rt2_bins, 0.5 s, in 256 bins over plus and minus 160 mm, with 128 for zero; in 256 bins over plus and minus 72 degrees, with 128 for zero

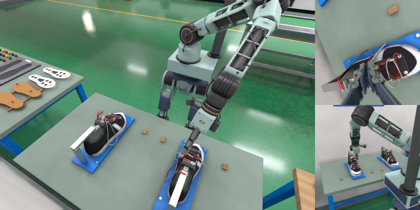R 561 180 150, 41 -19 -89, -89 13 -44, 4. Base. Camera 892 206 698, -64 -30 -71, -44 90 2

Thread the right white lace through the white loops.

0 130 136 128 119 129 114 255 128 128 128
